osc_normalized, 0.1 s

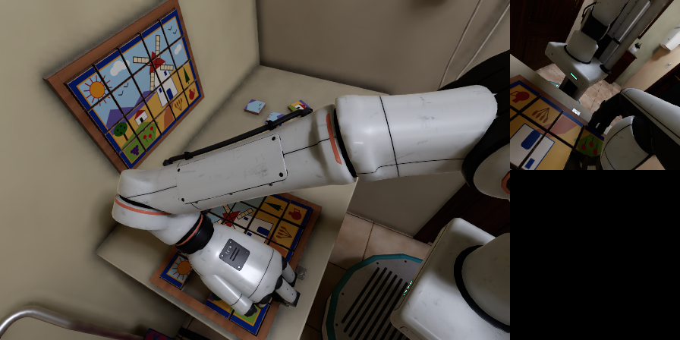R 414 325 875, -8 -3 -100, -96 -27 8, 52, tips 21 30 177, 34 103 178, 9 103 178, -15 61 80, -31 60 72. Base. Camera 291 412 1437, 46 -39 -79, -72 -69 -8

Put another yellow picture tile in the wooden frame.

[0.002, -0.002, 0.000, -0.003, 0.001, 0.004, 0.21, -0.001, -0.008, 0.003, 0.000, 0.000, 0.000, 0.000, 0.010, 0.003, 0.000, 0.000, 0.000, 0.000, 0.000, 0.000, 0.000, 0.000, 0.000]
